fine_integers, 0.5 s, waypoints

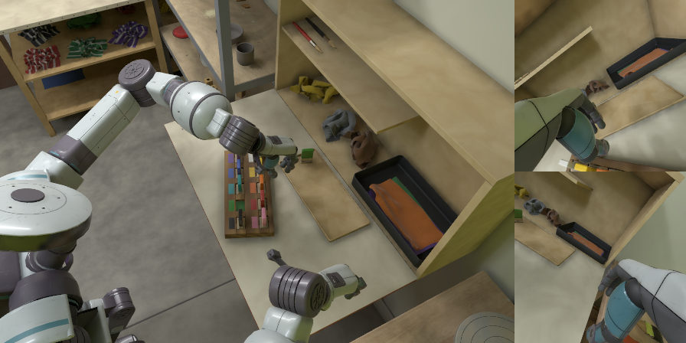R 714 -361 149, 0 0 -100, 100 0 0, 74, tips 21 10 153, 30 105 154, 5 106 155. L 797 50 118, 5 3 -100, -99 -12 -6, 23, tips 22 -36 153, 30 -80 155, 6 -80 154. Base. Camera 418 -595 1088, 26 55 -80, 90 -43 0
71399,-36064,14861,22226,22194,35,7441,2078,1047,15306,2984,10503,15448,542,10555,15454,79706,4957,11836,-23080,20414,-255,2344,2174,-3583,15322,3008,-7969,15484,621,-7966,15444,0,0,0

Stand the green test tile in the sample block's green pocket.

71377,-36071,14839,22229,22199,40,7444,2088,1009,15307,2979,10525,15448,547,10576,15457,88048,9035,11580,-28030,12756,-194,2381,2191,-3530,15303,3006,-7975,15483,624,-7974,15441,3,-8,-2
